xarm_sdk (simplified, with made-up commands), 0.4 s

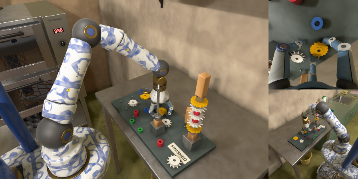R 517 30 37, 0 0 -100, 98 20 0, 59, tips 0 -33 146, 34 19 147, -35 20 147. Base. Camera 94 -488 661, 40 71 -58, 85 -52 -5
arm.set_servo_cartesian([517.4, 30.0, 37.1, -180.0, -0.2, 101.7])
arm.set_gripper_position(351)
arm.move_thumb(0.0, -32.5, 146.3)
arm.move_index(34.3, 18.7, 146.7)
arm.move_middle(-35.3, 19.6, 146.7)
base.move(0.0, 0.0, 0.0)

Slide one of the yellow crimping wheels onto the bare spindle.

arm.set_servo_cartesian([516.9, 29.7, 51.5, -179.8, -0.4, 101.7])
arm.set_gripper_position(212)
arm.move_thumb(0.0, -25.4, 143.8)
arm.move_index(20.3, 12.0, 143.4)
arm.move_middle(-22.2, 12.5, 143.5)
base.move(-0.2, 0.1, 0.0)
